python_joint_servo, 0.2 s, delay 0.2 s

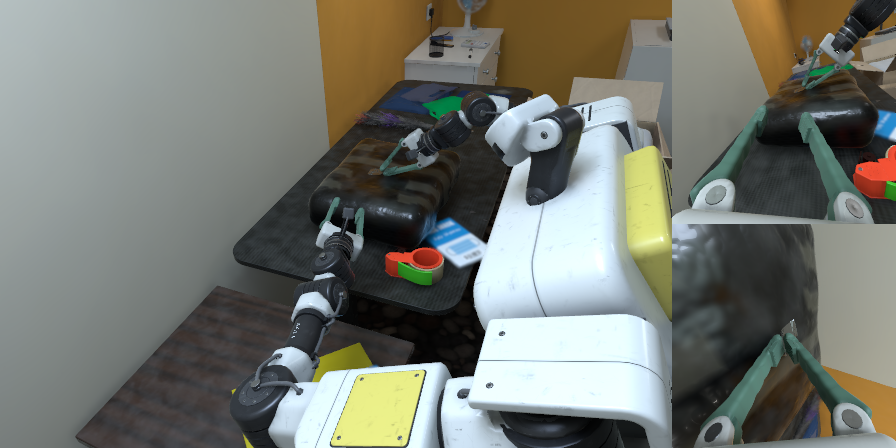R joints 13 75 31 119 -52 -25 10, 607 -576 152, 78 -3 -63, 63 -3 78, 1. L joints 102 7 -92 89 6 -9 -140, 603 -280 190, 29 -95 -4, -86 -24 -45, 50. Torso joints 296. Camera 159 619 851, 39 -72 -57, -90 -42 -8
right.servo_j([0.219, 1.313, 0.539, 2.073, -0.899, -0.436, 0.166])
right.gripper.move(0.001)
left.servo_j([1.786, 0.118, -1.603, 1.550, 0.113, -0.152, -2.445])
left.gripper.move(0.050)
torso.move(0.296)

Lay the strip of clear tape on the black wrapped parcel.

right.servo_j([0.248, 1.682, 0.366, 1.967, -0.938, -0.204, 0.448])
right.gripper.move(0.000)
left.servo_j([1.786, 0.118, -1.603, 1.549, 0.112, -0.151, -2.445])
